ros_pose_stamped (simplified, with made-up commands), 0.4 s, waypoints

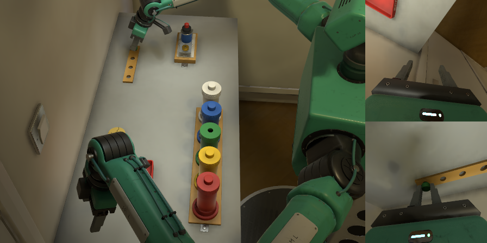R 749 -382 32, 35 2 -94, -4 100 0, 22. L 577 403 212, 28 18 -94, -56 83 0, 71. Camera 267 815 1085, 15 -63 -76, -97 -24 1
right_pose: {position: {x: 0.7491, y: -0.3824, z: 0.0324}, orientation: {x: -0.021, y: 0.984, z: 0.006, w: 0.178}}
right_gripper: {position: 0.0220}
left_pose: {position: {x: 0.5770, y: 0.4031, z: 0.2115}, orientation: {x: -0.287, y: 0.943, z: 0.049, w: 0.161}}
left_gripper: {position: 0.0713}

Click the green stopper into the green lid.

right_pose: {position: {x: 0.6963, y: -0.3203, z: 0.1025}, orientation: {x: -0.029, y: 0.983, z: 0.008, w: 0.179}}
right_gripper: {position: 0.0151}
left_pose: {position: {x: 0.5765, y: 0.4033, z: 0.2118}, orientation: {x: -0.287, y: 0.943, z: 0.049, w: 0.161}}
